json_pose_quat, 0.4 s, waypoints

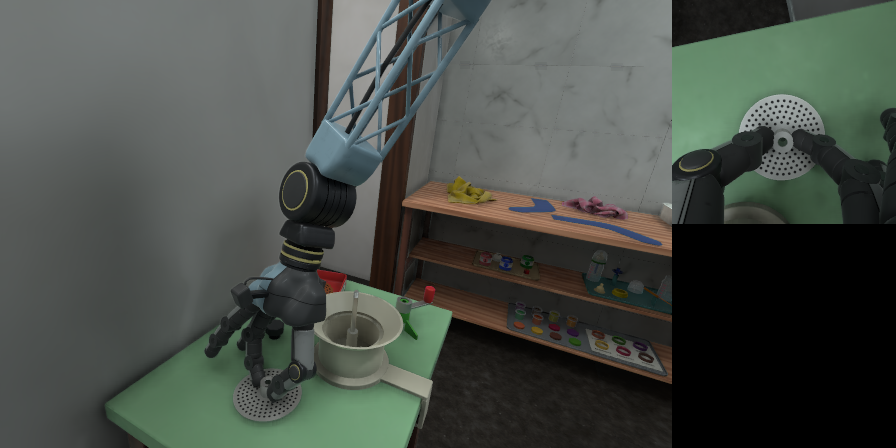R 586 419 829, -5 31 -95, 99 16 0, 15, tips 0 -21 176, 30 103 173, 0 17 178, -30 103 172. Base. Camera 220 613 1216, 73 -60 -33, -62 -78 6
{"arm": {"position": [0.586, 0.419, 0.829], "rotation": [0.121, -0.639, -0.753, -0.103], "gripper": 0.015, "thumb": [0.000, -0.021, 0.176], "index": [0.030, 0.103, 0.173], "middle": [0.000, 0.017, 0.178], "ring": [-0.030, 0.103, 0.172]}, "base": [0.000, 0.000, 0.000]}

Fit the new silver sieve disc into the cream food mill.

{"arm": {"position": [0.586, 0.419, 0.889], "rotation": [0.116, -0.675, -0.721, -0.109], "gripper": 0.000, "thumb": [0.000, -0.005, 0.170], "index": [0.030, 0.098, 0.176], "middle": [0.000, -0.008, 0.167], "ring": [-0.030, 0.094, 0.177]}}
